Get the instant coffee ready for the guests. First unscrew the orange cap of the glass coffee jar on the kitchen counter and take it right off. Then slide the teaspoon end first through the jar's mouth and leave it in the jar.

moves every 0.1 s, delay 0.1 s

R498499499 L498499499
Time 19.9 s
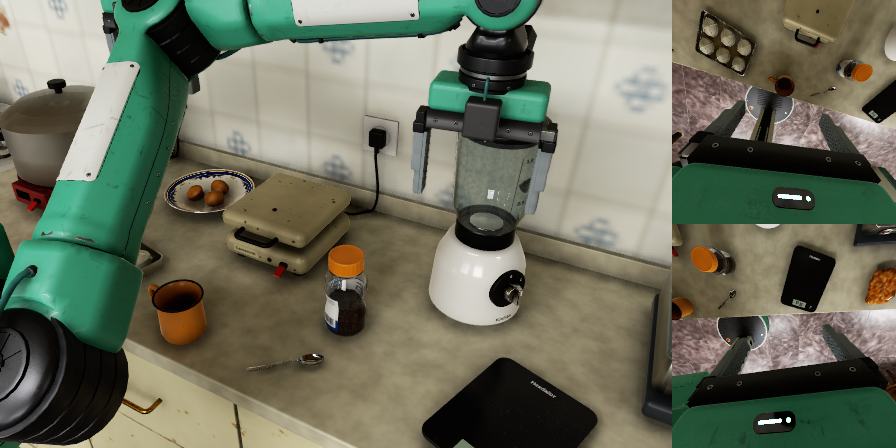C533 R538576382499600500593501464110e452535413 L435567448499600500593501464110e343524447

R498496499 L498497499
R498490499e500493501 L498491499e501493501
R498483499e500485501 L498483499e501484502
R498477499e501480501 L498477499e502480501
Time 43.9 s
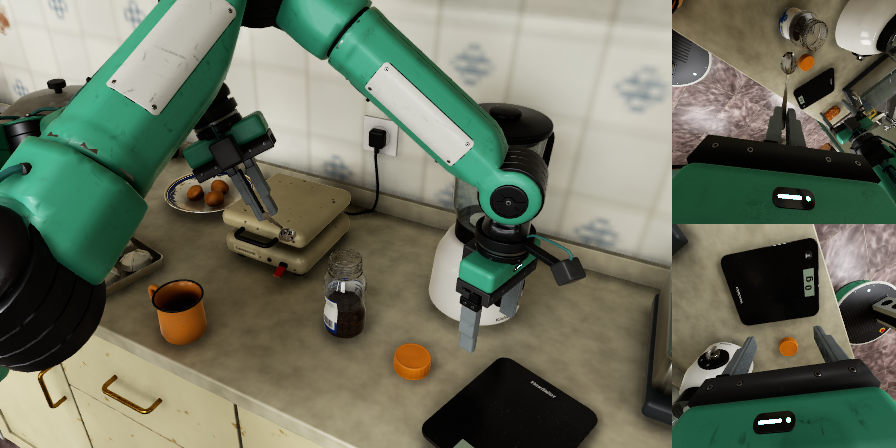C533 R551629388501600500428501431085e477520410 L478600413544588479590459517007e378595455

L520501513489486502500
L519501512489486502500
L519501513488487503500
L519501513488487503500e507491497
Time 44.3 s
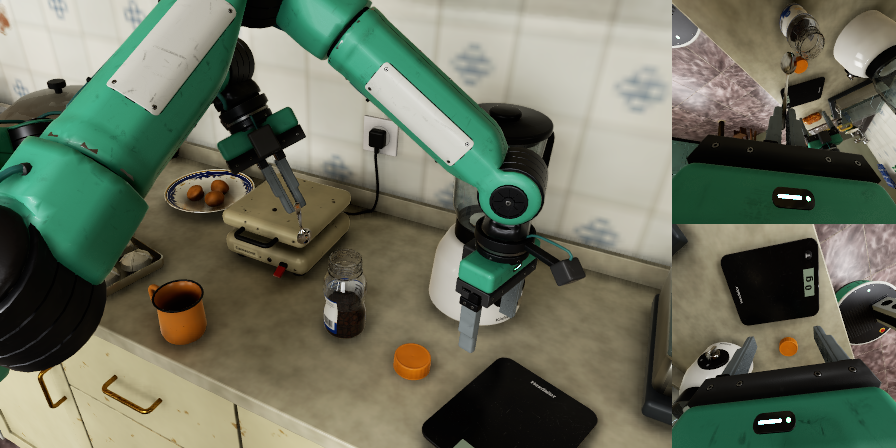C533 R551629388501600500428501431085e477520410 L487601419545585472585469542007e381595452

L519501513488486502500e506489499
L519501513488487502500e508489497
L519500513488487503500e508487496
L519500512489487503500
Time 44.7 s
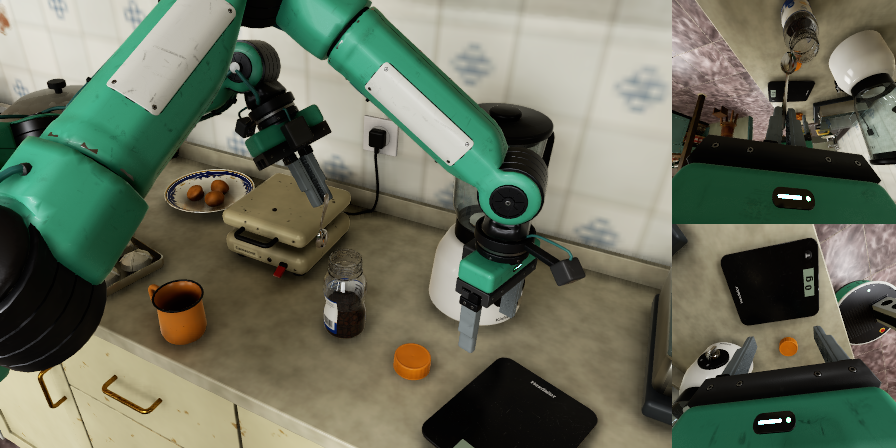C533 R551629388501600500428501431085e477520410 L497602425547581465576483563007e385591451

L517500511490488502500
L514500509492490501500e508494494
L509500507494493501500e505490498
L504499505496495501500e504491499
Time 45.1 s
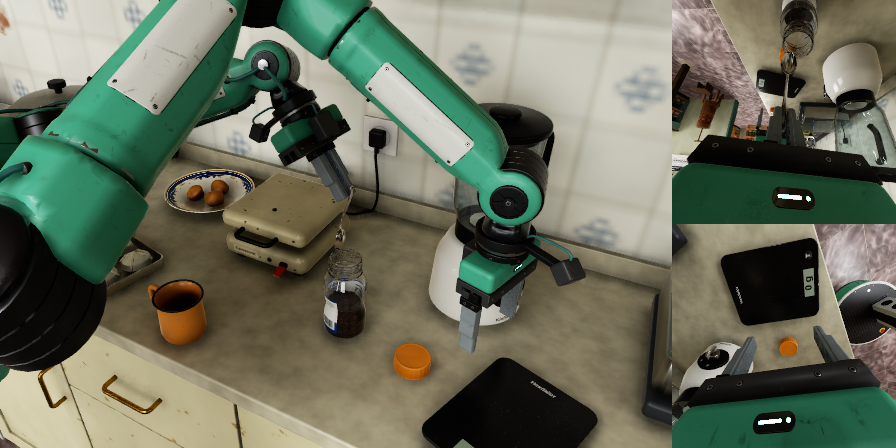C533 R551629388501600500428501431085e477520410 L505603430550577461564497577007e388588448

Le502495499
hold
hold
hold
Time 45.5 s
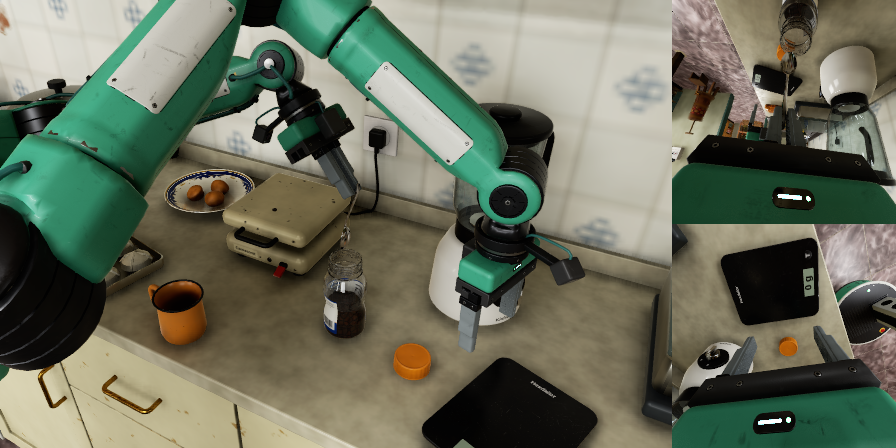C533 R551629388501600500428501431085e477519410 L507603431551577461560501580007e389586449

L499499499
hold
L499500499
L499502500
L500505501
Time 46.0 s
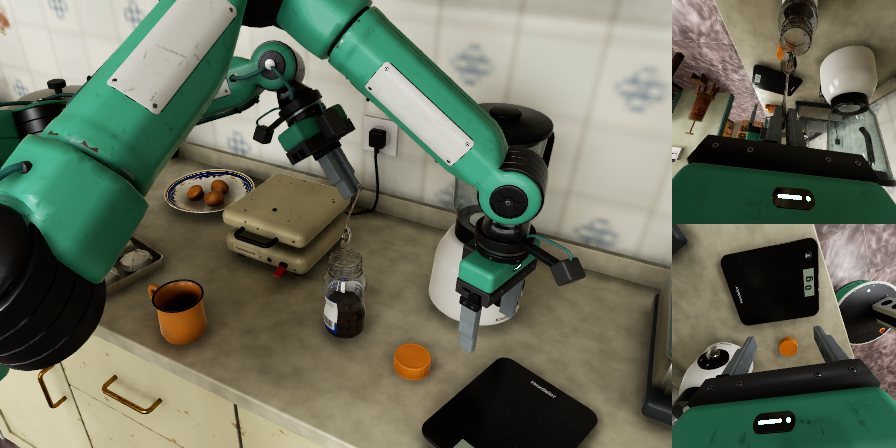C533 R551629388501600500428501431085e478520410 L507603431551577461560501580007e389586448

L500510502
L500515502
L499520502
L497522502
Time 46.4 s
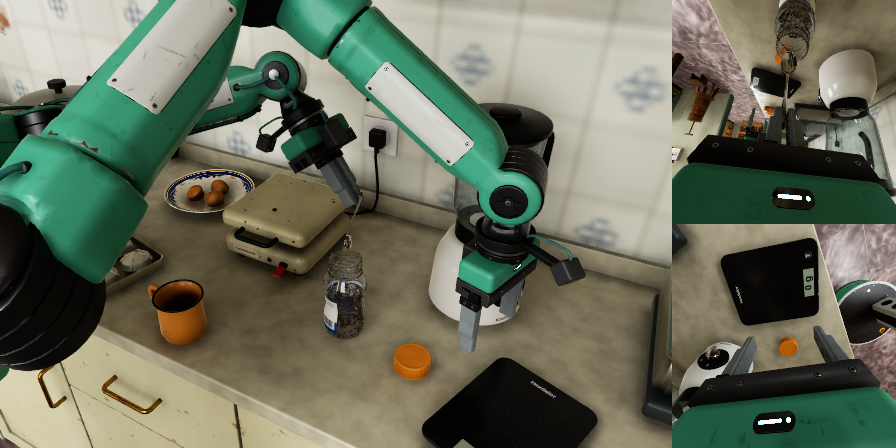C533 R551629388501600500428501431085e478520410 L508608432551577461560501580007e389588448

L496524502
L496525501
L496525501
L496523501
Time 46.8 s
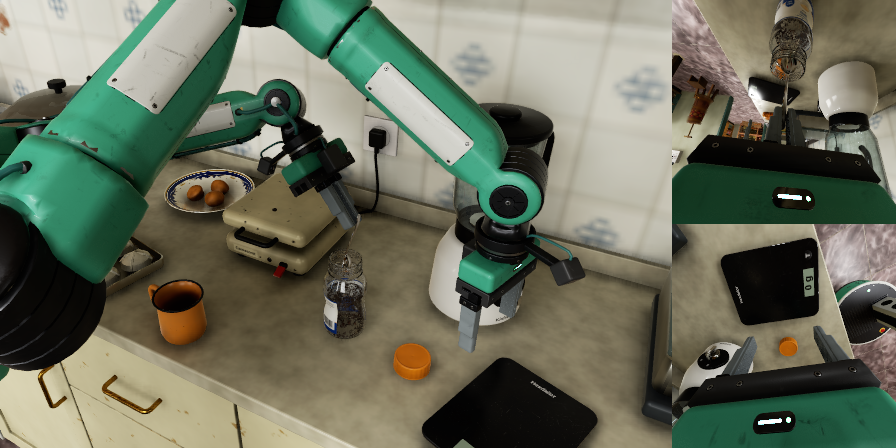C533 R551629388501600500428501431085e478519410 L507619433551576461560501580007e387594447

L496522500
L496519500
L497515501
L497512501
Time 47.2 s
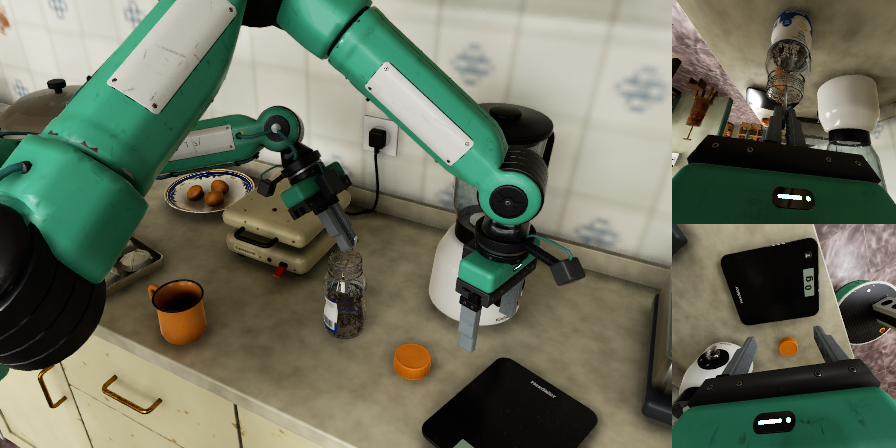C533 R551629388501600500428501431085e478519410 L506629434551576461560501580007e386599447

L497510500
L497508499
L498505499
L498502500
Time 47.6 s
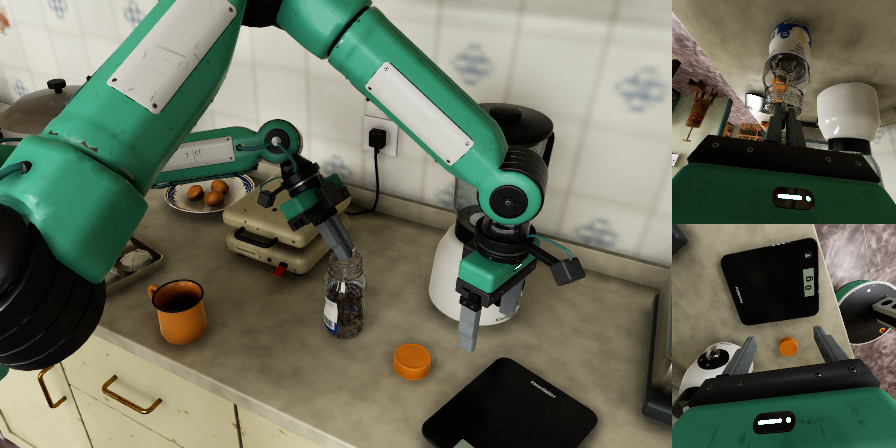C533 R551629388501600500428501431085e478520410 L506635434551577461560501580007e385602446

hold
hold
hold
hold
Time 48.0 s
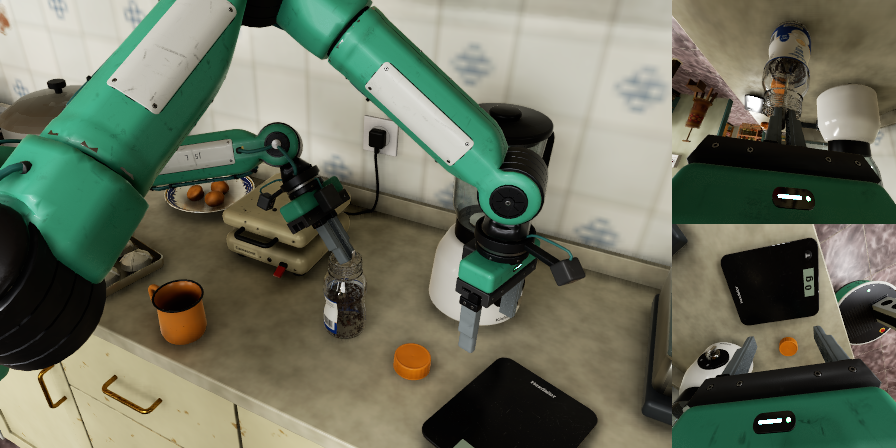C533 R551629388501600500428501431085e478520410 L506635434551577461560501580007e385602446

hold
L498498499
hold
hold
hold
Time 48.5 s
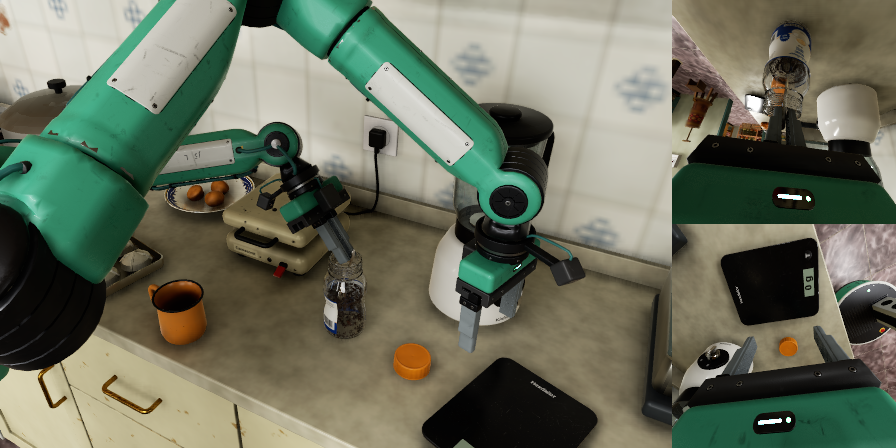C533 R551629388501600500428501431085e478520410 L505635434551577461560501580007e385602446

L498498499500500500510
L498498499500500500506
hold
hold
